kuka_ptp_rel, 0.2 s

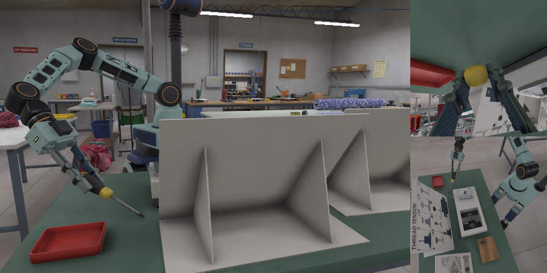R joints 111 62 56 87 -7 57 82, 319 -452 79, 58 34 -74, -50 86 0, 31. Torso joints 359. Base. Camera 960 -654 318, -71 68 -20, 69 72 0

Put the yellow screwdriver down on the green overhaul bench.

PTP_REL {A1 -0.32, A2 2.47, A3 -1.81, A4 -0.99, A5 -0.64, A6 -0.90, A7 -1.99}
GRIP(0.2)
